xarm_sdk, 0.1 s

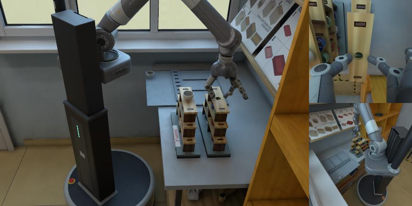R 298 -536 257, 0 -1 -100, 73 -69 0, 37, tips 0 -32 175, 30 113 166, 0 28 177, -30 112 167. Base. Camera -738 -1117 1015, 59 57 -58, 70 -71 1
arm.set_servo_cartesian([297.8, -536.4, 256.7, 179.8, 0.3, 46.7])
arm.set_gripper_position(206)
arm.move_thumb(0.0, -32.4, 175.0)
arm.move_index(30.3, 112.8, 166.3)
arm.move_middle(0.0, 27.9, 176.7)
arm.move_ring(-30.3, 112.1, 166.8)
base.move(0.0, 0.0, 0.0)

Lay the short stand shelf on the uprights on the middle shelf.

arm.set_servo_cartesian([299.5, -529.7, 271.5, 179.8, 0.3, 48.2])
arm.set_gripper_position(335)
arm.move_thumb(0.0, -42.9, 175.9)
arm.move_index(30.3, 124.0, 157.1)
arm.move_middle(0.0, 40.8, 177.7)
arm.move_ring(-30.3, 125.1, 156.8)
base.move(0.0, -0.1, 0.0)
